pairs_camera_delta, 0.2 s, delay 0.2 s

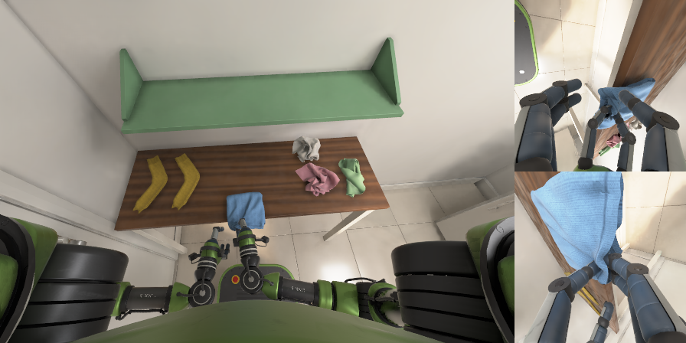R -69 220 788, -26 -22 94, -3 97 22, 0, tips 0 -5 146, 12 3 147, -12 5 147. L -136 266 762, 16 -10 98, -17 -98 -7, 53, tips 0 35 146, 12 -34 147, -12 -35 147. Base. Camera 1611, 0 -52 -85

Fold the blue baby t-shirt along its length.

R: grip=+60 thumb thumb_x=+0 thumb_y=-35 thumb_z=-1 index index_x=+0 index_y=+35 index_z=-1 middle middle_x=+0 middle_y=+34 middle_z=-1 | L: grip=+7 thumb thumb_x=+0 thumb_y=+3 thumb_z=+0 index index_x=+0 index_y=-4 index_z=+0 middle middle_x=+0 middle_y=-3 middle_z=+0
